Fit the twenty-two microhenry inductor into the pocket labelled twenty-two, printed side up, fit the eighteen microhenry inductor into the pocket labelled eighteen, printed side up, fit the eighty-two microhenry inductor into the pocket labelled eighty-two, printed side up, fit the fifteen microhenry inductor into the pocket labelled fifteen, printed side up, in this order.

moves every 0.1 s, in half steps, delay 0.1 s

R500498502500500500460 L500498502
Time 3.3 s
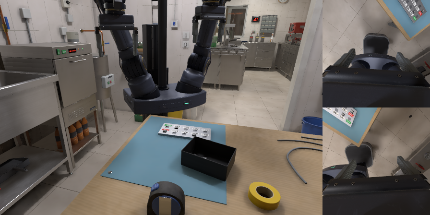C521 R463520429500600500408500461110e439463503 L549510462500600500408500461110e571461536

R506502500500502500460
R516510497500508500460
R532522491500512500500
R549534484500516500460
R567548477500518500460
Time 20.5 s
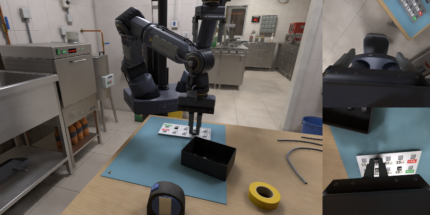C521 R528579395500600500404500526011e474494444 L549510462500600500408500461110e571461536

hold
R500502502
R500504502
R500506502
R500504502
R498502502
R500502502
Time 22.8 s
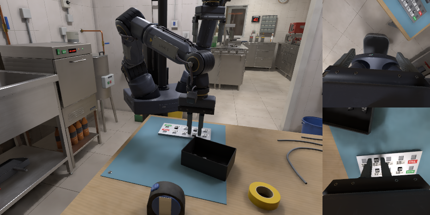C521 R529577394500600500403500525022e474493445 L549510462500600500408500461110e571461536

R504440456494480500500
R509436434494478500500
R510458413494476502500
R510486408494474502500
R508502414494474500500
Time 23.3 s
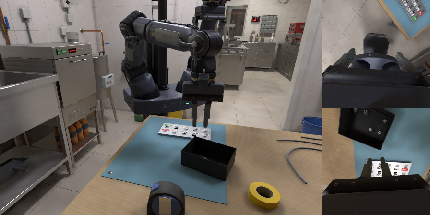C521 R530565378500600495400500507022e483503440 L549510462500600500408500461110e571461536

R507504428494476500500
R504508452494478500500
R503514474496482500500
R500510490498488500500
R500506498
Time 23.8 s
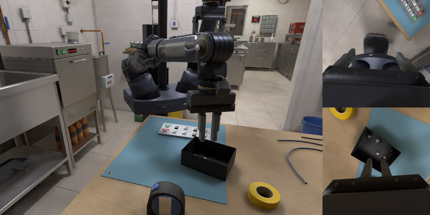C521 R532568363501600492401500487022e494519437 L549510462500600500408500461110e571461537

hold
hold
R498498504
hold
R498498502498504500494
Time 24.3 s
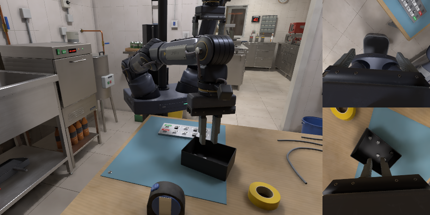C521 R532568363501600492401500486022e494519437 L549510462500600500408500461110e571461536

R500502496494514498500
R500508490488526498500
R499516482484532501500
R499520476484536501500
R501528474484538501500
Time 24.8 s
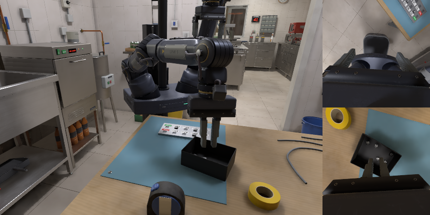C521 R532571360499598483400500505016e492516437 L549510462500600500408500461110e571461536

R501528476484536503500
R499524482486534503500
R500520488490530502500
R498514494494520502500
R500510498496510500500
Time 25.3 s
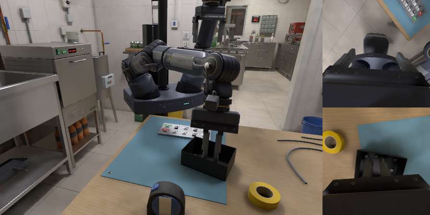C521 R532577354490596474407500535016e498523437 L549510462500600500408500461110e571461536

hold
R498498502500500500500
hold
hold
R498504502
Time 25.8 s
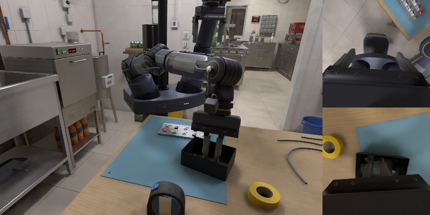C521 R532578354489596473407500538016e499524437 L549510462500600500408500461110e571461536

R496510498500498500500
R496512498
R498510500
hold
hold
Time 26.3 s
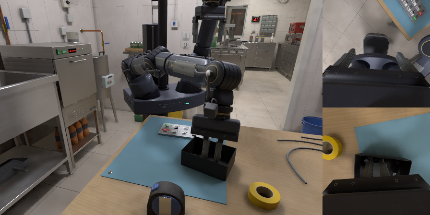C521 R531581353489596473407500537016e499526437 L549510462500600500408500461110e571461536

hold
hold
R498498504
hold
R496498504
hold
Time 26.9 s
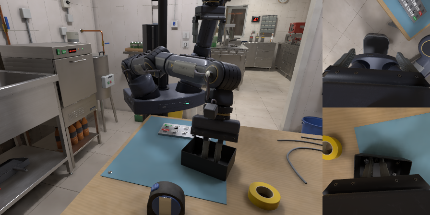C521 R531581353489596473407500537016e499525437 L549510462500600500408500461110e571461536

R498498504
hold
R500498504500500500484
hold
hold
hold
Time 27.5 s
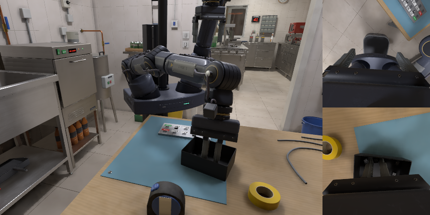C521 R531581353489596473407500537016e499525437 L549510462500600500408500461110e571461536

hold
hold
hold
hold
R500484508
R502466512
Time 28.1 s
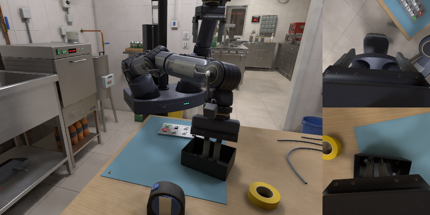C521 R531580353489596473407500537011e498524437 L549510462500600500408500461110e571461536

R505444518
R503434526
R493444536e462428510
R482462545500498500500e442418512
R474476553500496500500e437418519
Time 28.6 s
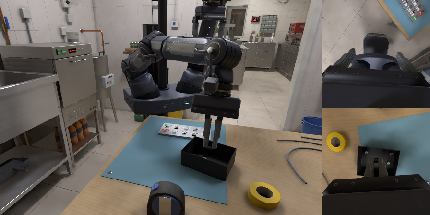C521 R530566362489596473407500536011e491508440 L549510462500600500408500461110e571461536

R469488569500496500500e433418527
R463496584500496500500
R456502596502496500500
R452506600502494500500
R454520600502494500500
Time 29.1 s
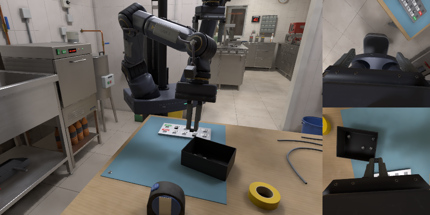C521 R519566385491595471405501532011e472486451 L549510462500600500408500461110e571461536

R458538592502494500500
R467548573502494500500
R474546557502494500500
R483536537
R491524520502496500500
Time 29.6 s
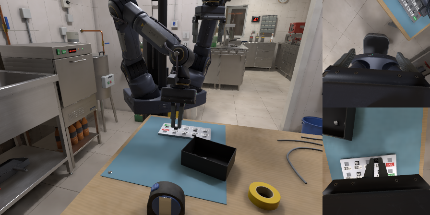C521 R512577399492596472404500528011e465479457 L549510462500600500408500461110e571461536

R498512510
hold
R500498502
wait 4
R502498500
hold
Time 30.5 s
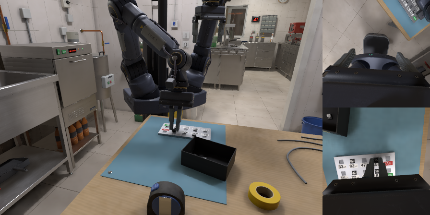C521 R512578400493596472404500527011e465479457 L549510462500600500408500461110e571461536

hold
hold
R500502502
R500506502
R500508502
R500504500498500500500
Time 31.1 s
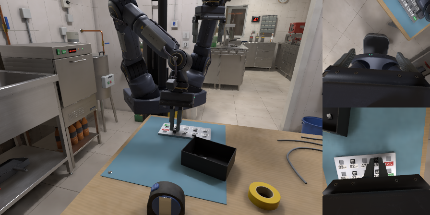C521 R512580400493596473404500527011e466480457 L549510462500600500408500461110e571461536

R500502500
hold
hold
R498502500
R496502500
hold
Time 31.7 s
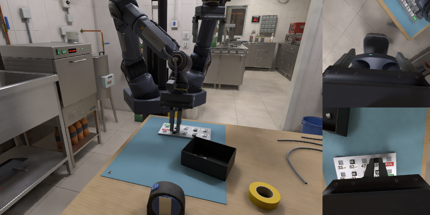C521 R512580400493596472404500527011e466480457 L549510462500600500408500461110e571461536

hold
hold
R498500502500500500511
R498498502
hold
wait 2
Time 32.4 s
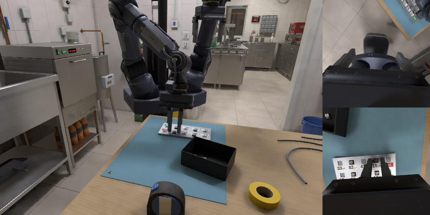C521 R512580400493596472404500527022e465480457 L549510462500600500408500461110e571461536

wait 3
R502492502
R500480502500500500538
R500456502e486492511
R500434502e481486517
R500424502
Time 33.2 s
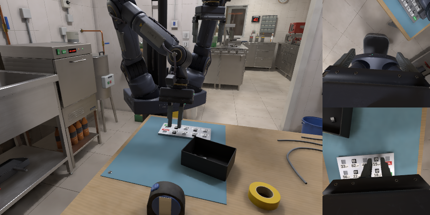C521 R512571400493596472404500526032e463477459 L549510462500600500408500461110e571461536

R500430502
R500448502
R500464500
R500484502
R500494502
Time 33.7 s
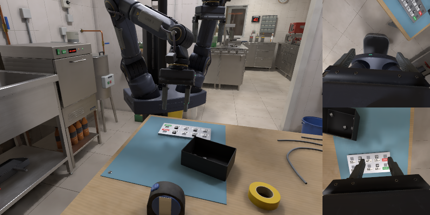C521 R512559400493596472404500527060e461474463 L549510462500600500408500461110e571461536

hold
hold
hold
hold
hold
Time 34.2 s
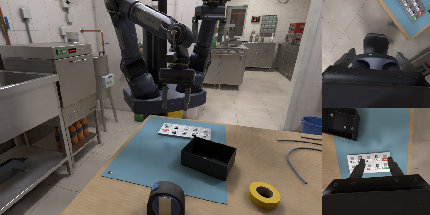C521 R512559400493596472404500527060e461474463 L549510462500600500408500461110e571461536

hold
hold
hold
hold
hold
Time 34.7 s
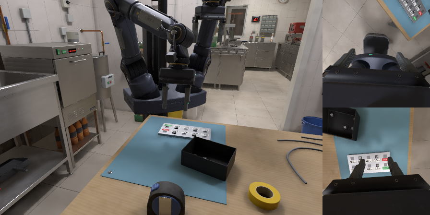C521 R512559400493596472404500527060e461474463 L549510462500600500408500461110e571461536

done
